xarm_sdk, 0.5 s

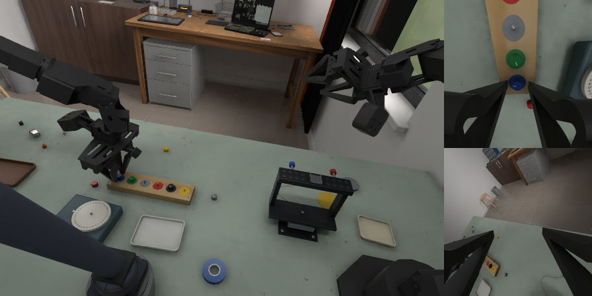R 386 -284 252, 53 65 -55, 41 -76 -50, 66. L 226 129 32, 0 10 -100, -99 12 1, 28. Camera -152 -152 467, 78 8 -62, 17 -98 9
right.set_servo_cartesian([386.2, -284.1, 252.5, -137.8, -42.0, -2.7])
right.set_gripper_position(850)
left.set_servo_cartesian([226.2, 128.6, 32.1, 179.6, 5.7, -96.7])
left.set_gripper_position(361)

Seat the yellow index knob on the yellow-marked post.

right.set_servo_cartesian([386.1, -284.1, 252.3, -137.8, -42.0, -2.7])
left.set_servo_cartesian([239.1, 117.7, 55.0, 180.0, 4.6, -96.7])
left.set_gripper_position(359)
